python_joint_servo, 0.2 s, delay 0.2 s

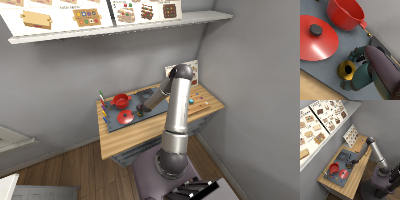R joints 33 55 32 117 26 -24 -54, 524 0 53, -1 0 -100, 100 10 -1, 66, tips 15 6 124, 23 88 125, 6 88 125, -10 40 66, -22 39 59. Torso joints 810. Base. Camera 14 122 832, 60 -26 -76, -39 -92 0
arm.servo_j([0.567, 0.952, 0.563, 2.035, 0.460, -0.422, -0.939])
arm.gripper.move(0.066)
arm.move_thumb(0.015, 0.006, 0.124)
arm.move_index(0.023, 0.088, 0.125)
arm.move_middle(0.006, 0.088, 0.125)
arm.move_ring(-0.010, 0.040, 0.066)
arm.move_little(-0.022, 0.039, 0.059)
torso.move(0.810)
base.move(0.000, 0.000, 0.000)

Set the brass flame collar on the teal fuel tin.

arm.servo_j([0.569, 0.977, 0.563, 2.029, 0.443, -0.439, -0.935])
arm.gripper.move(0.052)
arm.move_thumb(0.015, 0.014, 0.124)
arm.move_index(0.023, 0.080, 0.125)
arm.move_middle(0.006, 0.080, 0.125)
arm.move_little(-0.021, 0.039, 0.059)
